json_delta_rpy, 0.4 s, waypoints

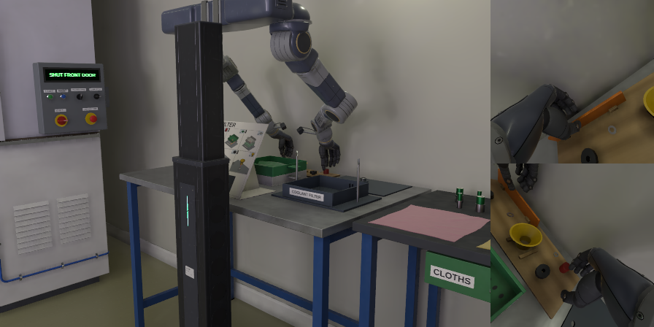R 609 42 913, 7 2 -100, 94 34 7, 44, tips 15 18 125, 21 77 125, 4 77 125, -13 77 121, -27 79 110. L 662 323 925, 14 -1 -99, -99 5 -14, 19, tips 15 -30 124, 21 -64 125, 4 -64 125, -12 -65 122, -27 -67 109. Base. Camera -994 -1153 1270, 67 72 -17, 73 -68 -1

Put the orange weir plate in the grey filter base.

{"right": {"position": {"x": 12.2, "y": 8.9, "z": 1.3}, "rotation": {"roll": 0.4, "pitch": -1.5, "yaw": -4.5}, "grip": 0.38, "thumb": {"thumb_x": 0.0, "thumb_y": 9.0, "thumb_z": -1.0}, "index": {"index_x": 0.0, "index_y": -4.0, "index_z": 0.0}, "middle": {"middle_x": 0.0, "middle_y": -2.0, "middle_z": 0.0}, "ring": {"ring_x": 0.0, "ring_y": -2.0, "ring_z": 0.0}, "little": {"little_x": 0.0, "little_y": -3.0, "little_z": 0.0}}, "left": {"position": {"x": -0.1, "y": -0.4, "z": -6.9}, "rotation": {"roll": 0.0, "pitch": 0.0, "yaw": -0.5}, "grip": 0.21, "thumb": {"thumb_x": -0.3, "thumb_y": 0.8, "thumb_z": 0.0}, "middle": {"middle_x": 0.0, "middle_y": 0.4, "middle_z": -0.4}, "ring": {"ring_x": 0.0, "ring_y": 0.1, "ring_z": 0.0}, "little": {"little_x": 0.0, "little_y": 0.2, "little_z": 0.0}}, "base": {"forward": 0.0, "left": -0.1, "turn_left": 0.0}}
